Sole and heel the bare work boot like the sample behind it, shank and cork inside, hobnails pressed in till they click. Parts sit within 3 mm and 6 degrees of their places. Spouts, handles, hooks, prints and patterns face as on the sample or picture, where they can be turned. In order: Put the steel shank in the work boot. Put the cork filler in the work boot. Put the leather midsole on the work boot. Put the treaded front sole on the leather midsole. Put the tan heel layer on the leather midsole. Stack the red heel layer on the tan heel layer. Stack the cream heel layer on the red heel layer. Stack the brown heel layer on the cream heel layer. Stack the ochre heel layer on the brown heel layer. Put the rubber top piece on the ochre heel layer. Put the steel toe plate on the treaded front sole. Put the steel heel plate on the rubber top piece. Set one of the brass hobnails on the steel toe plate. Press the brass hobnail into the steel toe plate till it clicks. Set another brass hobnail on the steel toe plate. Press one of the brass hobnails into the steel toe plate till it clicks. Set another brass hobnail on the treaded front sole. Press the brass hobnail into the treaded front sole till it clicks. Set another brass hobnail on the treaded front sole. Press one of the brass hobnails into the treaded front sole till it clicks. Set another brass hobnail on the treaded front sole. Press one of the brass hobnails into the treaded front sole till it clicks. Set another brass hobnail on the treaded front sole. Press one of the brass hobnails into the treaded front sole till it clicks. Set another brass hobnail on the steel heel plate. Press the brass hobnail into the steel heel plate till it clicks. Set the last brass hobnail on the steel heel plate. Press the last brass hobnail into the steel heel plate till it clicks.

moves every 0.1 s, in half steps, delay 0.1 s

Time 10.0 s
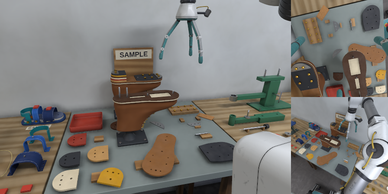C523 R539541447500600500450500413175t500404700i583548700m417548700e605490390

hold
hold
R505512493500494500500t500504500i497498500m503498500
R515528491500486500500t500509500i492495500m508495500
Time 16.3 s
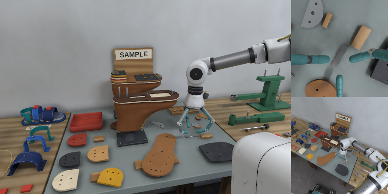C523 R549625426500600500513500401043t500472668i524514668m476514668e632525404

Rt500508497i492495496m510495496
Rt500502499i497498499m503499499
R499498497t500499501i501501501m499501501
Rm496502502
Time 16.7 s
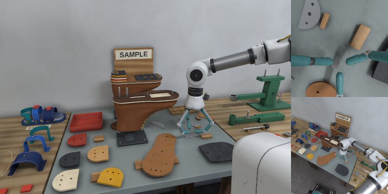C523 R549626426500600500511500401028t500478666i518510665m483510665e631525404

R500500496501498498500i502501501
R502508496501494498500
R503514497501490498500e502504501
R503518497500488500500
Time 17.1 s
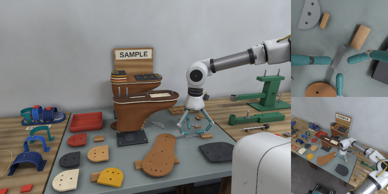C523 R550626426500600500512500401036t500476667i521512667m479512667e631525404

R503518499500490500500
R502522496
R501522498t500501500i499499500m501499500
R499518497502498501500t500505498i494497498m506496498
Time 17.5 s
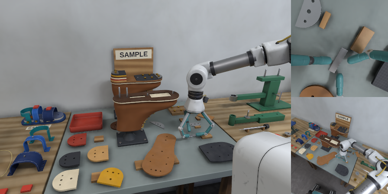C523 R550630426500600500518500402036t500476667i521512667m479512667e631526405

R498510499t500501500i498499500m501499500
Rt500505498i494497497m506497497
Rt500499501i502501502m499501501
hold
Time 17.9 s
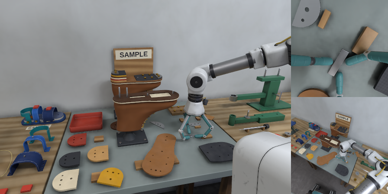C523 R550632426500600501518500402027t500479666i517510666m483510666e631527405

Rt500503502i498498503m502498502
Rt500504501m504498501
Rt500505500m504498500
Rt500505500i496497500m505498500
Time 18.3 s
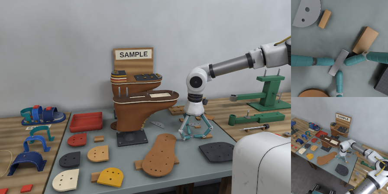C523 R550632426500600501518500402021t500482668i514509667m485508668e630527405

Rt500500499m504497500
Rt500499500i496497500m499499500
Ri496497500
Ri496497500
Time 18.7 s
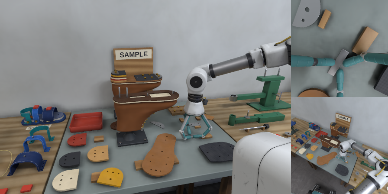C523 R550632426500600501518500402017t500483667i511508667m489507668e631527405

hold
Ri496496500
hold
Ri496496500
Ri496496499
hold
Ri495495499
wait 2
Ri499497498m501500499
Rt500505497i495495495m506497497
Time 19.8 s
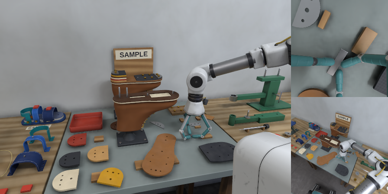C523 R550632426501600500518500402015t500482668i507506669m486507668e631527405

hold
hold
Rt500504499i495494498m502498499
Rt500505498i496494497m503497498
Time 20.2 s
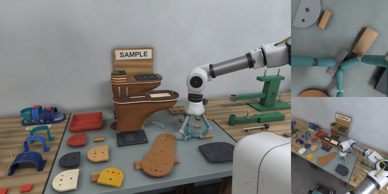C523 R550632426500600501518501402010t500484666i504506666m491506666e631527405

Rt500506498i495493497
Rt500507497i495493496m504496497
hold
Rt500508497i494492496m505496497
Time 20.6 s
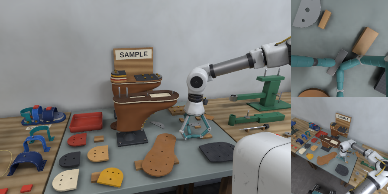C523 R550632426500600501518501402009t500484666i503506666m492506665e631527405

R500496496t500509496i494491495m506495496
R500488496
R500476496t500510495i492491494m507494496
R498462495
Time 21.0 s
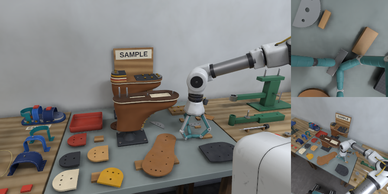C523 R550632426500600501519501402008t500483666i502506666m492506665e631527405

R494446489500502500500t500512494i492491494m508494495
R490432483500504500500t500513493i491490493m509494494
R486414472500506500500
R480396461500506500500e499452482
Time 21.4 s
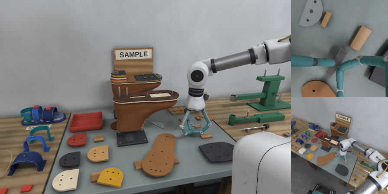C523 R550624425500600501518501402008t500483667i502505666m492505665e632524404

R474384454499508497500e495444481
R469376450499508497500e485438478
R461376449498508499500e478442480
R453378452500506500500e476442479
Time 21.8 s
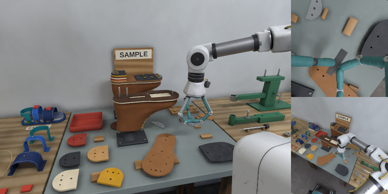C523 R546606419500600501513501401008t500483667i502505666m492505665e631515401

R439384459
R423394467
R401410482498496499500
R387428495498494499500
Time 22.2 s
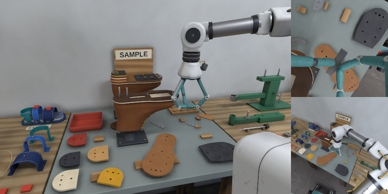C523 R537587412500600501511501401008t500483667i502505666m492505665e624505397

R375448512500492500500
R370466525500492500500e374498505
R368482533502492501500e371506501
R372494539502492501500
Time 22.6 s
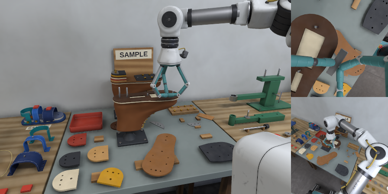C523 R517577413501600500515500401008t500483667i502505666m492505665e604501398

R385502540502492501500
R403510539
R428512532502494501500
R449512524
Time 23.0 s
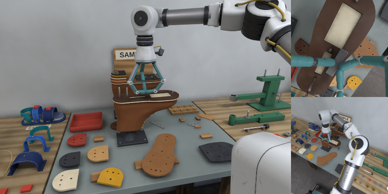C523 R497577420501600500519499402008t500483667i502505666m492505665e583505397

R473506512t500514492i492489494m508493495
R488502503
R498498499501500503500
R499498497
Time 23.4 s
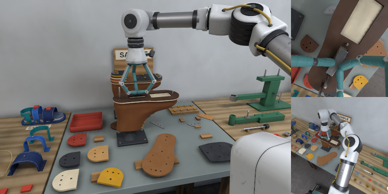C523 R491578423501600500521500402008t500483667i502505666m492505665e576508397

hold
hold
R499498497503498499500
R500500496503496497500
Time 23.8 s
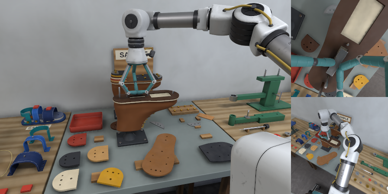C523 R491578423500600500521500402008t500483667i502505666m492505665e577508397

R499502493504494495500
R499508493
R498510495
R499512497
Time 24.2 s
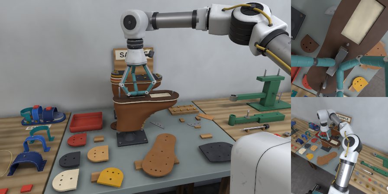C523 R491579423502600502523502403008t500483667i502505666m492505665e576507397

R499512497
R499514497
hold
R499506497
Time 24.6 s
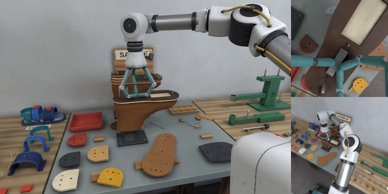C523 R491582423502600502523502403008t500483667i502505666m492505665e576508397

hold
hold
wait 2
Rt500511494i494492496m506495497
Rt500504498i498497499m502498499
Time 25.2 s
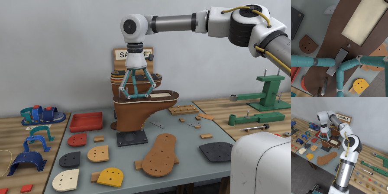C523 R491582423502600502523502403008t500483667i502505666m492505665e576509397

Rt500499500i501500500m499500500
Rt500498500i501501500m499501500
Rt500497500i502501500m498501500
Ri502501500m498501500
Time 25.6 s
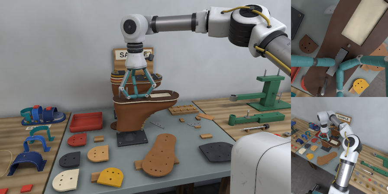C523 R491582423502600502523502403010t500483666i503506666m491506666e576509397

Rt500493501i506503500m494504500
Rt500492501i512505501m493504501
Rt500492501i512504501m494503501
Rt500495501m497501501
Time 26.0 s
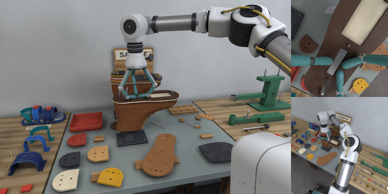C523 R491582423502600502523502403024t500476667i510509667m485509666e576509397

Rt500497501i503500500m498500501
Rm499500501
Rt500499501
Rt500504501
hold
Rt500505500
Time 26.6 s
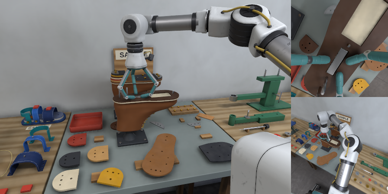C523 R491582423502600502523502403032t500473667i518511667m482510667e576509397

Rt500502499i497498499m503498499
R500494496t500506497i492495496m508496496
R500480496t500508496i490494495m510494495
R500460496t500500502i504502502m496502502
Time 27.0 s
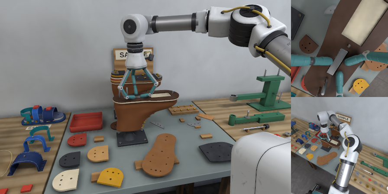C523 R491582423502600502523502403023t500479666i514508666m486508666e576509397

R500442496
R499444497
R499462497
hold
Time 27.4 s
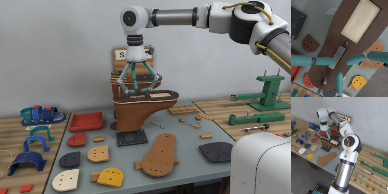C523 R491575423502600502523502403028t500479668i517510667m483510667e575506396

hold
hold
Rt500498501i501501501m499501501
Rt500487513i511506513m490506513
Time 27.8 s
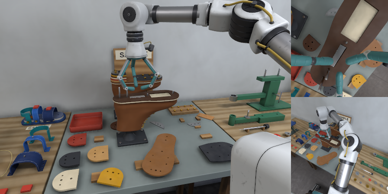C523 R491573423502600502523502403028t500479668i518510668m482510668e575506395

Rt500462528i532518528m468518528
Rt500447527i548527528m452527528
Rt500450514i548528514m451528514
Rt500473504i529517503m471517503
